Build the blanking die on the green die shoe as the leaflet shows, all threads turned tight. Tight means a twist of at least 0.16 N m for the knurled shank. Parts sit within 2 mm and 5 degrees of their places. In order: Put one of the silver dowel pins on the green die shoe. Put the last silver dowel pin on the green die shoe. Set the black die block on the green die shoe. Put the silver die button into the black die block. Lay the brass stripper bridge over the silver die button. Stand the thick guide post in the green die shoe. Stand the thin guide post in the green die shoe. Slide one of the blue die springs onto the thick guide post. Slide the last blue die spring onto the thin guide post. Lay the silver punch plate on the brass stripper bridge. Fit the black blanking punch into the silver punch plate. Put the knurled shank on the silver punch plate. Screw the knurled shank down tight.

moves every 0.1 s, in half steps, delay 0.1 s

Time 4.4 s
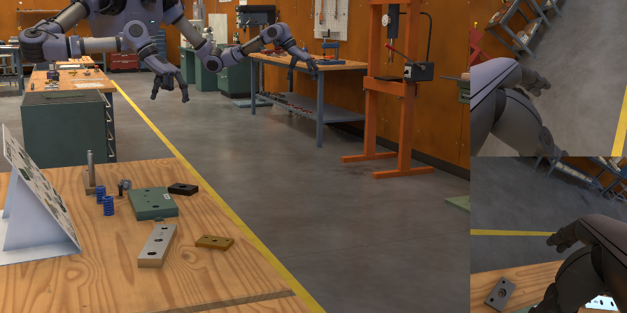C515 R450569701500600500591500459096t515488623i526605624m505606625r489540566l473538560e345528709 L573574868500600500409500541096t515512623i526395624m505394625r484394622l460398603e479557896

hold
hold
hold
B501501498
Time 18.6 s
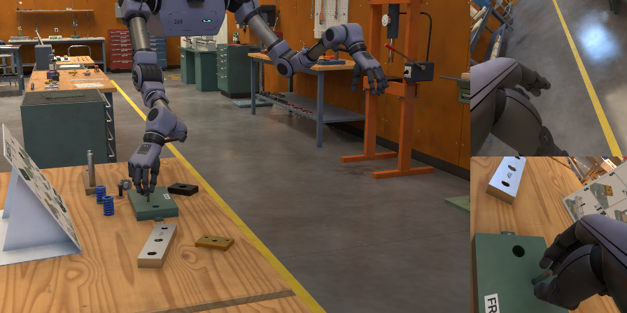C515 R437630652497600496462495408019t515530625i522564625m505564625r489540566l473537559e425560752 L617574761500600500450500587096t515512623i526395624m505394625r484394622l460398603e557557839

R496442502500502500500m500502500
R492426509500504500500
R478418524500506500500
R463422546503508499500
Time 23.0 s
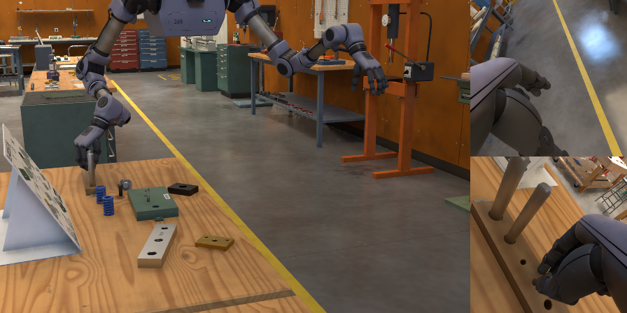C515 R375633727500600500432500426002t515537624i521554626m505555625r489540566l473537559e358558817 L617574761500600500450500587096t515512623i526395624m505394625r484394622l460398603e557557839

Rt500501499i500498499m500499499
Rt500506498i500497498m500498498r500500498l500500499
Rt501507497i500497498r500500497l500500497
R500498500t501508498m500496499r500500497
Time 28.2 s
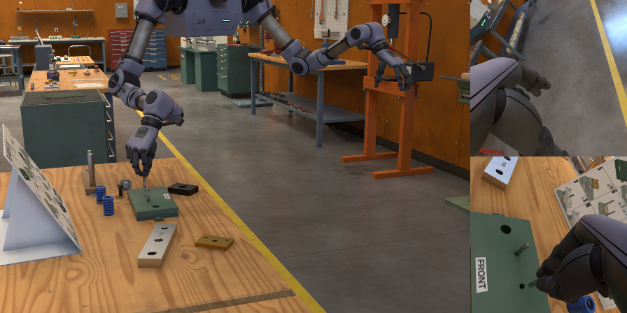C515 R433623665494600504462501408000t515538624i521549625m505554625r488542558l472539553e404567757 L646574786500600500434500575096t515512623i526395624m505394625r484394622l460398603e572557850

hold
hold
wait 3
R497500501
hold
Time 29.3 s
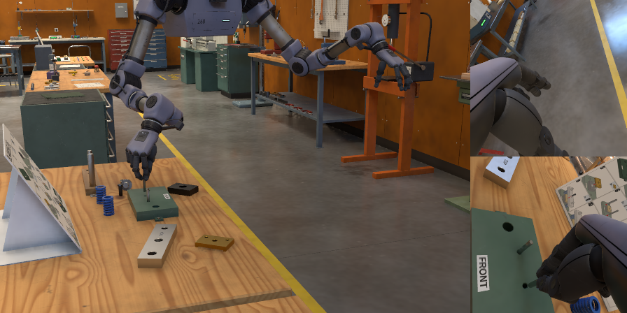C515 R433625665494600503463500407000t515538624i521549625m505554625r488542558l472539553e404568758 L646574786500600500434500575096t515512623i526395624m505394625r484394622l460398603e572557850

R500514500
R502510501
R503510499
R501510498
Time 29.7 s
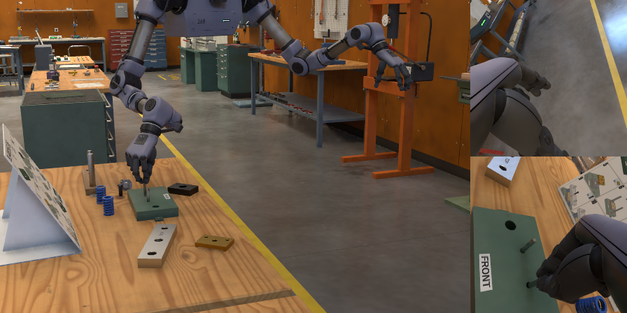C515 R433627665496600502463501407000t515538624i521549625m505554625r488542558l472539553e404568758 L646574786500600500434500575096t515512623i526395624m505394625r484394622l460398603e572557850

R498514499
R500516500
R500516500
R500514500
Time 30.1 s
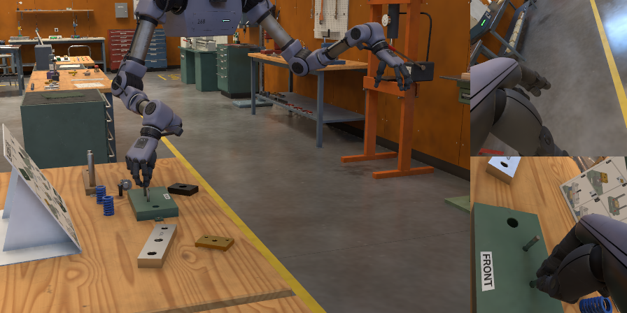C515 R433630665496600502463501407000t515538624i521549625m505554625r488542558l472539553e405568759 L646574786500600500434500575096t515512623i526395624m505394625r484394622l460398603e572557850

R500510500
R500504500
hold
hold
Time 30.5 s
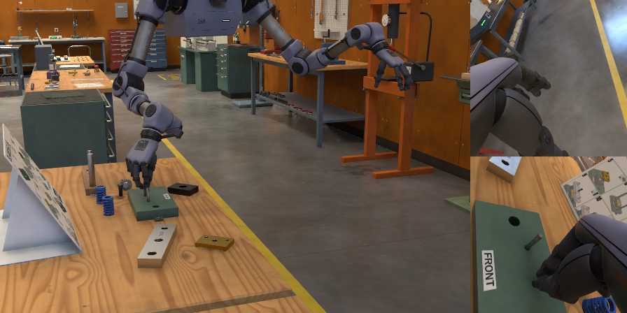C515 R433631665496600502463501407000t515539624i520548625m505554625r488542558l472539553e406569759 L646574785500600500434500575096t515512623i526395624m505394625r484394622l460398603e572557850

Rt500504499i500501500m500497499
Rt500499500i500501500m500499500
Rm500501500
hold
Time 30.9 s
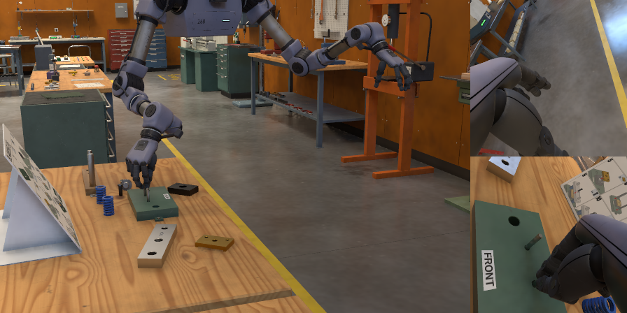C515 R433631665496600502463501407000t515536624i520546624m505554625r488542558l472539553e406569759 L646574785500600500434500575096t515512623i526395624m505394625r484394622l460398603e572557850

Rt500500499i500504502m500502500
hold
Rt500496500i501510502m500505500
Rt500492500i501515500m500510499r500499504l500499503
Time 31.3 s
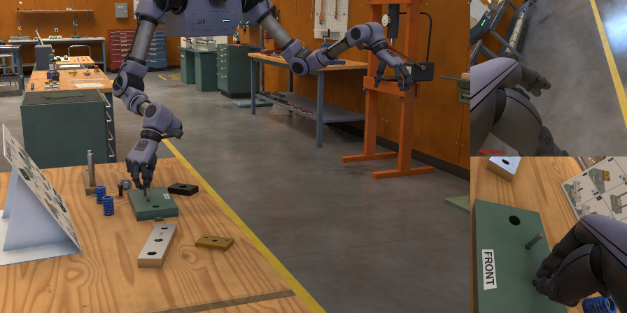C515 R433631665496600502463501407004t515535624i521551626m505557625r488542558l472539553e406569759 L646574786500600500434500575096t515512623i526395624m505394625r484394622l460398603e572557850

Ri501513499m500508500r500499505l500499504
Rt500496500i501509499m500504500r500498506l500499505
Rr500499504l500499504
Rt500501500i500501500r500499503
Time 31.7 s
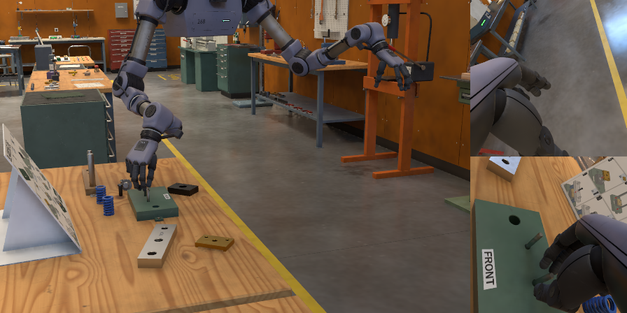C515 R433631665496600502463501407021t515529624i522564625m505564625r489540564l473538558e406569759 L646574786500600500434500575096t515512623i526395624m505394625r484394622l460398603e572557850

R500498500
Rr500500501
R500490500t500495500i500505500m500505500
R500474500t500492500i501508500m500508500
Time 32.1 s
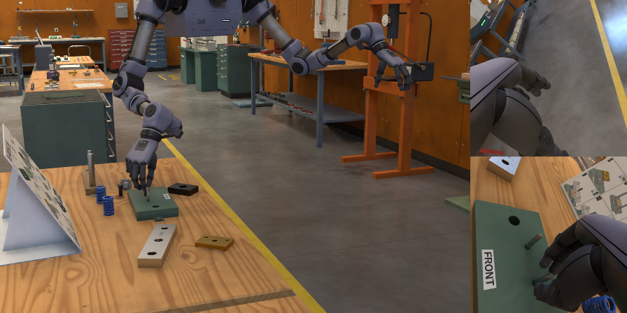C515 R433631665496600502463501407022t515529624i522565625m505565625r489540566l473537559e406568759 L646574786500600500434500575096t515512623i526395624m505394625r484394622l460398603e572557850

R502454504t500489500i501511500m500511500
R509436512500502500500t500489500i501511500m500511500
R525444532498504499500t500489500i501511500m500511500
R550474556499504497500t500488500i501510500m500511500
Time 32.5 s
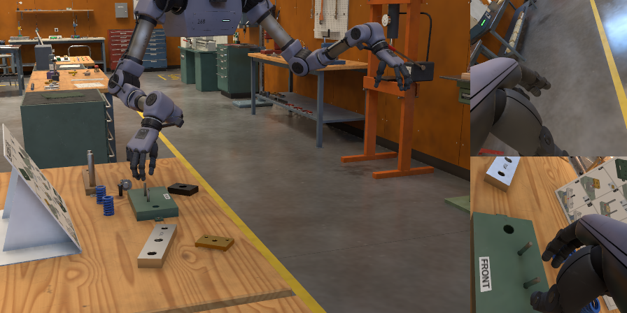C515 R435619668496600501461500408049t515515624i523579625m505579625r489540566l473537559e402567760 L646574785500600500434500575096t515512623i526395624m505394625r484394622l460398603e572557850

R568504578499504497500t500489500i501510500m500510500
R573518584499506497500
R570522582499506497500
R565526574499504497500
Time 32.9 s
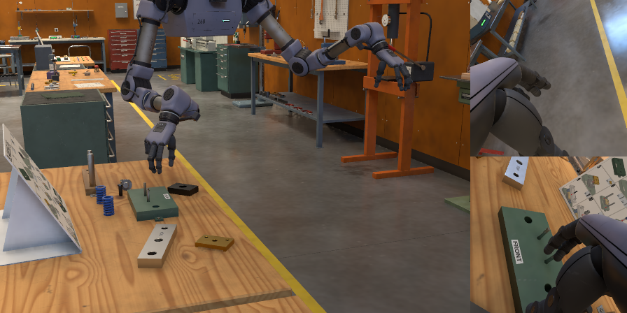C515 R449622684498600500458500409069t515505624i524589625m505589625r489540566l473537559e415574775 L646574786500600500434500575096t515512623i526395624m505394625r484394622l460398603e572557850

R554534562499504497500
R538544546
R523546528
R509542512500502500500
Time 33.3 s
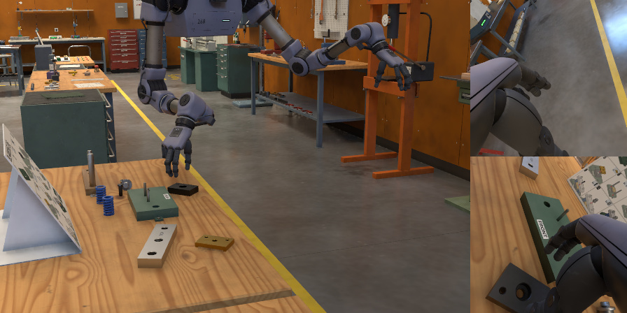C515 R458630694499600500456500410070t515505624i524589625m505589625r489540566l473537559e424576785 L646574786500600500434500575096t515512623i526395624m505394625r484394622l460398603e572557850

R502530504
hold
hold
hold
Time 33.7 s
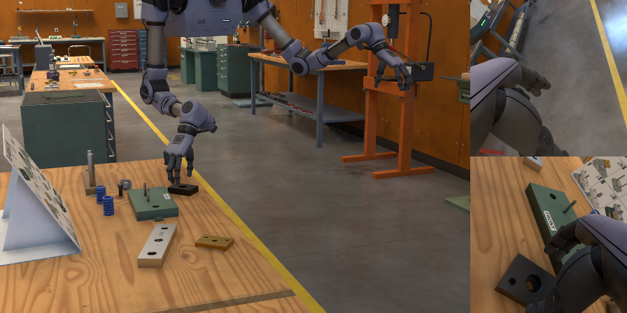C515 R458633695499600500455500410070t515505624i524589625m505589625r489540566l473537559e425576786 L646574786500600500434500575096t515512623i526395624m505394625r484394622l460398603e572557850

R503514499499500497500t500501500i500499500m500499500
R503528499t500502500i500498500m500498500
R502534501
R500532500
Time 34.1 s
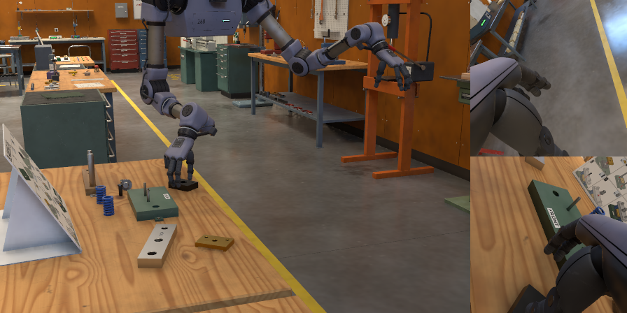C515 R458638695501600500455500410067t515506624i524588625m505588625r489540566l473537559e426576785 L646574786500600500434500575096t515512623i526395624m505394625r484394622l460398603e572557850

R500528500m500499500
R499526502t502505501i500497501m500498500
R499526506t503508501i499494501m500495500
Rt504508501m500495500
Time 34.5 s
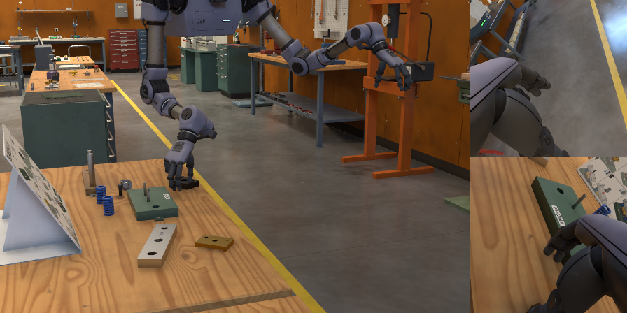C515 R459639694502600501456502410068t511501624i524585626m505585625r489540566l473537559e426576784 L646574785500600500434500575096t515512623i526395624m505394625r484394622l460398603e572557850

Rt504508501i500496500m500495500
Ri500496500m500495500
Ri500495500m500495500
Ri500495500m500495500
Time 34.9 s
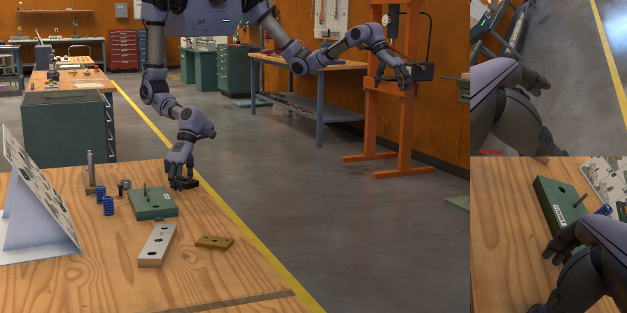C515 R459639694503600502456503410061t511502624i523578626m505578625r489540566l473537559e426576784 L646574785500600500434500575096t515512623i526395624m505394625r484394622l460398603e572557850

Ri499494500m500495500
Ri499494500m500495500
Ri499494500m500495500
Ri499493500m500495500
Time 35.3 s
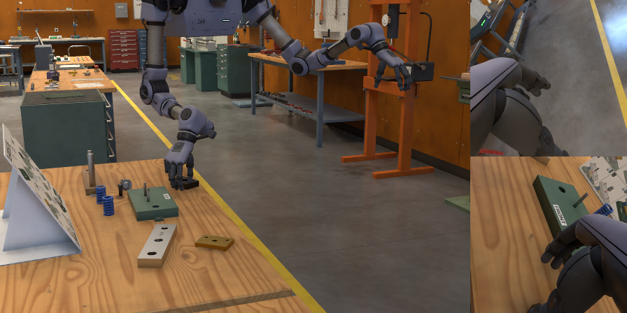C515 R459639694503600502456503410055t511502624i523571626m505572625r489540566l473537559e426576784 L646574785500600500434500575096t515512623i526395624m505394625r484394622l460398603e572557850

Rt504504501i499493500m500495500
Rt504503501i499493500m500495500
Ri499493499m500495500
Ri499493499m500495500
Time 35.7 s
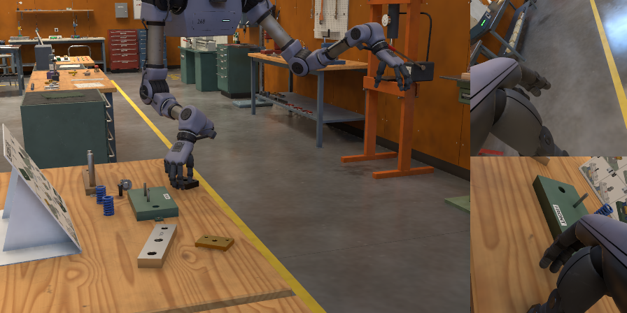C515 R459639693503600502456503410048t511501624i522562626m505566625r489540566l473537559e426576784 L646574785500600500434500575096t515512623i526395624m505394625r484394622l460398603e572557850

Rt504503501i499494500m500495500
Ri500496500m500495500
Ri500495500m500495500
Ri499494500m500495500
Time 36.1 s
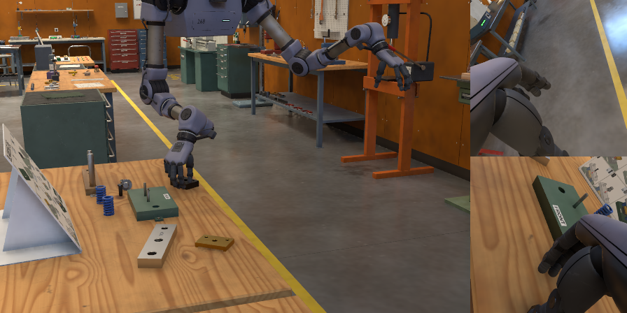C515 R459639693503600502456503410042t511501624i521556625m505560625r489540566l473537559e426576784 L646574785500600500434500575096t515512623i526395624m505394625r484394622l460398603e572557850

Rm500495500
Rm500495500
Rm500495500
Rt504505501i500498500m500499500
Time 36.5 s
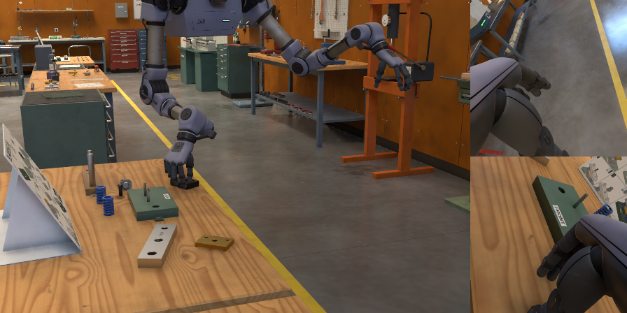C515 R459639693503600502456503410036t511501624i521551626m505553625r489540566l473537559e426576784 L646574785500600500434500575096t515512623i526395624m505394625r484394622l460398603e572557850

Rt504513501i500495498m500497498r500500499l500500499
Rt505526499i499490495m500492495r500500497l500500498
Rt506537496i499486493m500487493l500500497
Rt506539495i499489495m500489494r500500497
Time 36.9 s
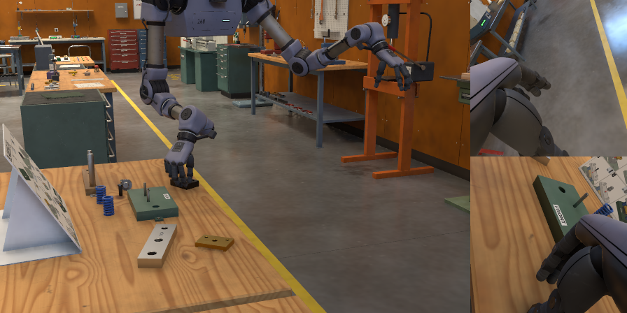C515 R459639694503600503456504410022t510505624i520541621m505545621r489540564l473537557e426576784 L646574785500600500434500575096t515512623i526395624m505394625r484394622l460398603e572557850

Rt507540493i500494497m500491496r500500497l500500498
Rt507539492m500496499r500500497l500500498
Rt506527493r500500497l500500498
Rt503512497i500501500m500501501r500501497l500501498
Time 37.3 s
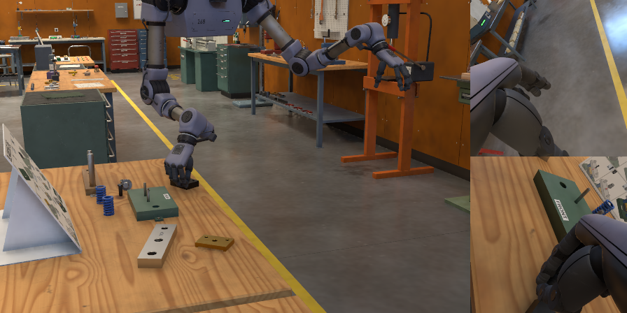C515 R458642695501600501455502410000t514532622i520539620m505539619r489540560l473537555e426576784 L646574786500600500434500575096t515512623i526395624m505394625r484394622l460398603e572557850

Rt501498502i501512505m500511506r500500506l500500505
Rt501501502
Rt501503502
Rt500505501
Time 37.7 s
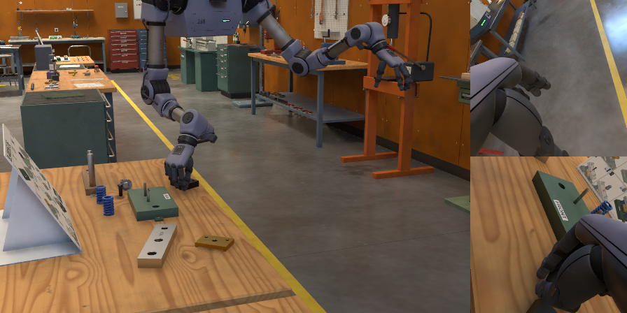C515 R458642695501600500455500411003t514532624i521550625m505550625r489540565l473537559e426576785 L646574786500600500434500575096t515512623i526395624m505394625r484394622l460398603e572557850

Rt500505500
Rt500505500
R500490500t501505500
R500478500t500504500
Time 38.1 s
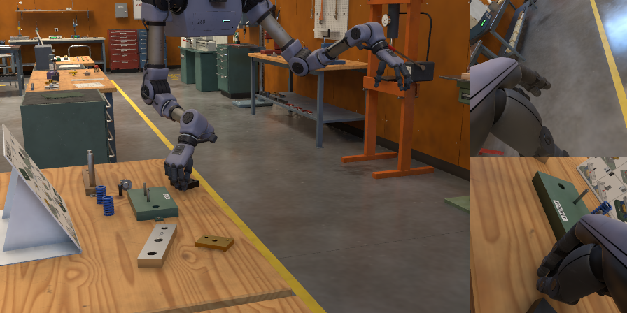C515 R458641695501600500455500410000t515539624i521551625m505550625r489540566l473537559e426576785 L646574786500600500434500575096t515512623i526395624m505394625r484394622l460398603e572557850

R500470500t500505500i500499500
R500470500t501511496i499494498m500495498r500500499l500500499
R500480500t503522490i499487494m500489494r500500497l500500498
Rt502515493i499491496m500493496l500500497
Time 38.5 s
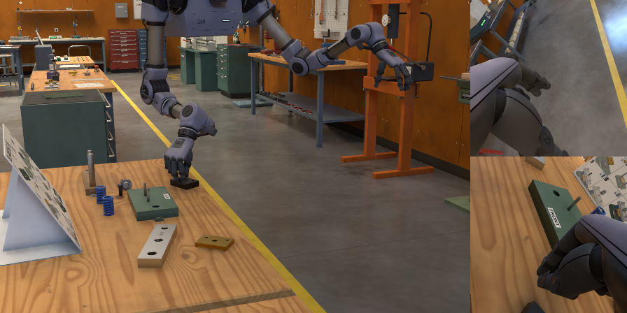C515 R458636695501600500455500410000t515543624i521551625m505548624r489540565l473537559e426576786 L646574786500600500434500575096t515512623i526395624m505394625r484394622l460398603e572557850

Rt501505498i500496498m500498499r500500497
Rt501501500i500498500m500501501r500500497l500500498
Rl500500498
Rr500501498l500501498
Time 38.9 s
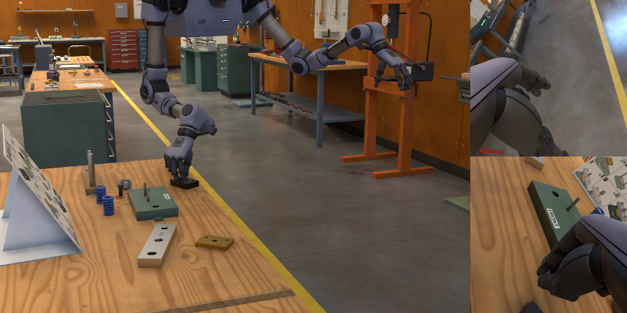C515 R458636695501600500455500410000t515541624i521551626m505549625r489540561l473537556e425576786 L646574786500600500434500575096t515512623i526395624m505394625r484394622l460398603e572557850

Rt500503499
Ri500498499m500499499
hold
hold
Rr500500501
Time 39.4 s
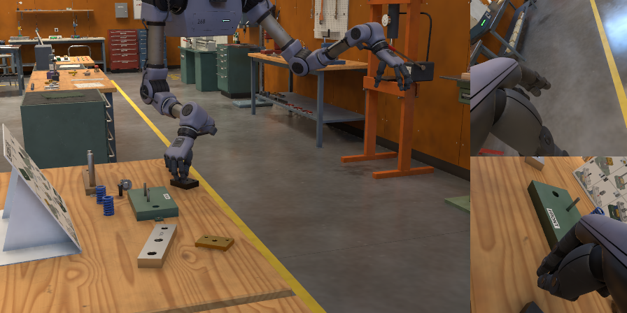C515 R458636695501600500455500410000t515541624i521551626m505549625r488541560l473538554e426576786 L646574786500600500434500575096t515512623i526395624m505394625r484394622l460398603e572557850

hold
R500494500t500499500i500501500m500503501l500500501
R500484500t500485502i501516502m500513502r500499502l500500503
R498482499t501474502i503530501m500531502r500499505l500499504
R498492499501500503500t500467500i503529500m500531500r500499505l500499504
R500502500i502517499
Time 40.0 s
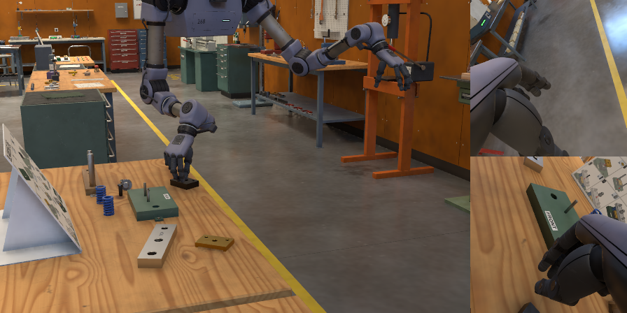C515 R458633695501600500455500410034t515523626i523573627m505571627r489540564l473538558e425576786 L646574786500600500434500575096t515512623i526395624m505394625r484394622l460398603e572557850

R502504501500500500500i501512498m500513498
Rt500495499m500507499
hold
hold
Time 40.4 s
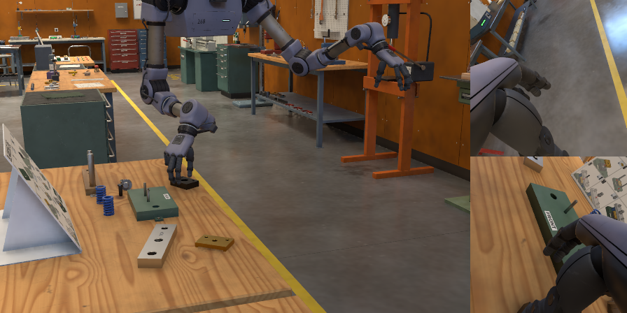C515 R458634695500600500455500410069t515505624i524589625m505589625r489540566l473537559e425576786 L646574786500600500434500575096t515512623i526395624m505394625r484394622l460398603e572557850

B500500505
B500499519
R500500500 B501499537
B501499553
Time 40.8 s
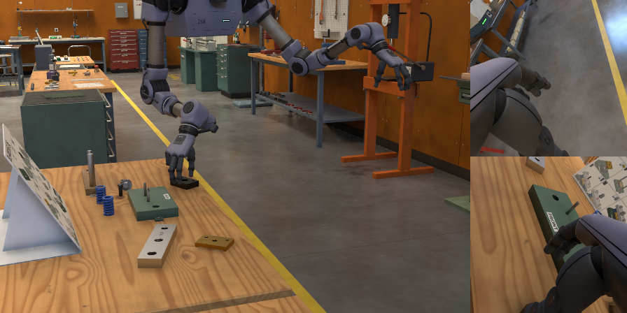C515 R462634694500600500458500409070t515504624i524590625m505589625r489540566l473537559e427576783 L647574791500600500431500573096t515512623i526395624m505394625r484394622l460398603e570557855

B502499559
B501498554
B501498542
B500499522
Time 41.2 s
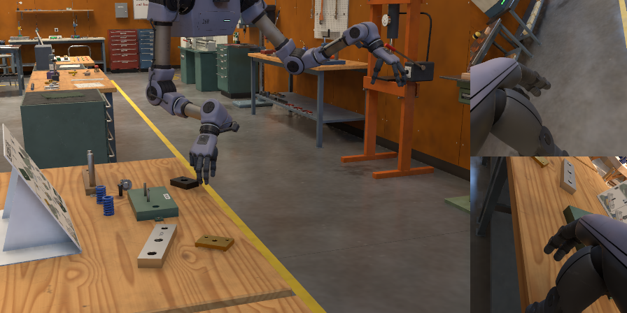C515 R484634694500600500473500404070t515504624i524590625m505589625r489540566l473537559e434576777 L651574819500600500421500561096t515512623i526395624m505394625r484394622l460398603e565557869

hold
hold
R485496510500506500500 B500500500
R470490519500514500500
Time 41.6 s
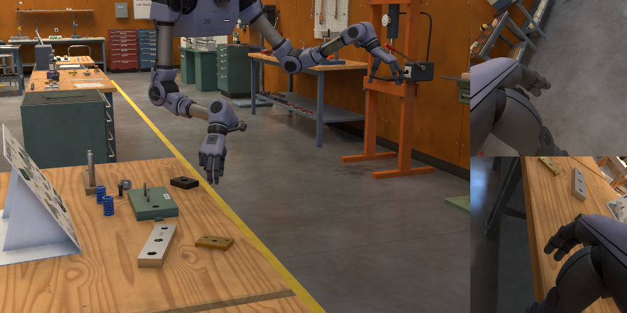C515 R486634694500600500475500403070t515504624i524590625m505589625r489540566l473537559e434576777 L651574823500600500419500559096t515512623i526395624m505394625r484394622l460398603e564557870

R453486532500522500500
R440482538500528500500
R428480546500534500500
R425478548500536500500
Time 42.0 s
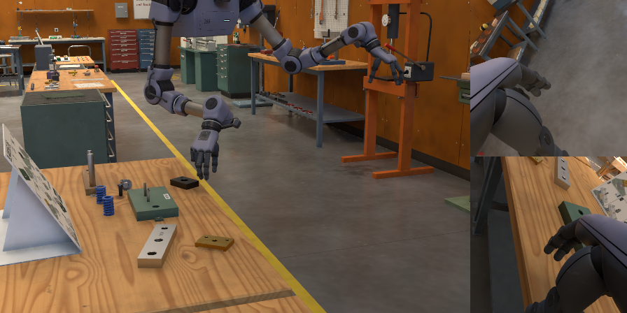C515 R476630701500600500460500408070t515504624i524590625m505589625r489540566l473537559e427574783 L651574823500600500419500559096t515512623i526395624m505394625r484394622l460398603e564557870

R426480549502536501500
R431488545502532501500
R446508535502528501500
R462528524499522502500
